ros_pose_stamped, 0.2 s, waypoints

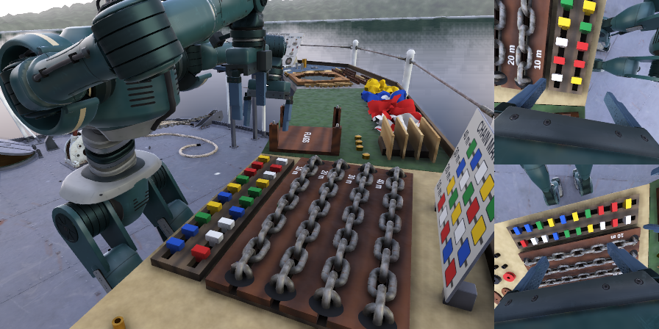R 352 15 225, 0 0 -100, 0 100 0, 110. L 304 221 120, -1 -24 -97, -100 6 0, 110. Base. Camera 640 -607 399, -39 82 -41, 91 42 -3
right_pose: {position: {x: 0.3520, y: 0.0151, z: 0.2252}, orientation: {x: -0.001, y: -1.000, z: 0.000, w: 0.000}}
right_gripper: {position: 0.1100}
left_pose: {position: {x: 0.3042, y: 0.2208, z: 0.1197}, orientation: {x: 0.681, y: -0.722, z: 0.084, w: 0.086}}
left_gripper: {position: 0.1100}
base: {forward: 0.0000, left: 0.0000, turn_left: 0.000}

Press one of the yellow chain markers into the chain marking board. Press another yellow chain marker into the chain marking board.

right_pose: {position: {x: 0.3518, y: 0.0152, z: 0.2253}, orientation: {x: 0.000, y: -1.000, z: 0.000, w: 0.000}}
left_pose: {position: {x: 0.3032, y: 0.2171, z: 0.1178}, orientation: {x: 0.695, y: -0.711, z: 0.073, w: 0.079}}
base: {forward: -0.0003, left: 0.0000, turn_left: 0.000}
